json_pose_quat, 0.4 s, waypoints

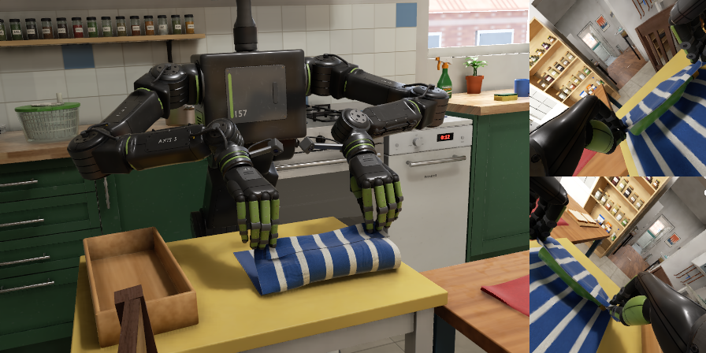R 572 -136 76, 26 0 -97, 95 16 25, 0, tips 15 40 125, 22 52 126, 3 47 125, -12 47 122, -27 48 109. L 576 70 75, 27 0 -96, -95 17 -26, 0, tips 16 -38 123, 22 -49 125, 4 -47 125, -12 -47 122, -28 -50 109. Base. Camera 1360 -377 395, -93 29 -24, 31 95 -5
{"right": {"position": [0.572, -0.136, 0.076], "rotation": [0.098, 0.641, 0.757, 0.085], "gripper": 0.000, "thumb": [0.015, 0.040, 0.125], "index": [0.022, 0.052, 0.126], "middle": [0.003, 0.047, 0.125], "ring": [-0.012, 0.047, 0.122], "little": [-0.027, 0.048, 0.109]}, "left": {"position": [0.576, 0.070, 0.075], "rotation": [0.104, -0.637, 0.759, -0.085], "gripper": 0.000, "thumb": [0.016, -0.038, 0.123], "index": [0.022, -0.049, 0.125], "middle": [0.004, -0.047, 0.125], "ring": [-0.012, -0.047, 0.122], "little": [-0.028, -0.050, 0.109]}, "base": [0.000, 0.000, 0.000]}

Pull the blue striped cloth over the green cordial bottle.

{"right": {"position": [0.551, -0.136, 0.062], "rotation": [0.093, 0.640, 0.758, 0.079], "thumb": [0.022, 0.085, 0.097], "index": [0.018, 0.024, 0.111], "middle": [0.006, 0.035, 0.118], "ring": [-0.012, 0.048, 0.122]}, "left": {"position": [0.558, 0.069, 0.061], "rotation": [0.104, -0.637, 0.759, -0.086], "thumb": [0.022, -0.080, 0.098], "index": [0.017, -0.023, 0.111], "middle": [0.005, -0.035, 0.118], "ring": [-0.012, -0.048, 0.122], "little": [-0.028, -0.049, 0.109]}, "base": [-0.001, 0.000, 0.000]}
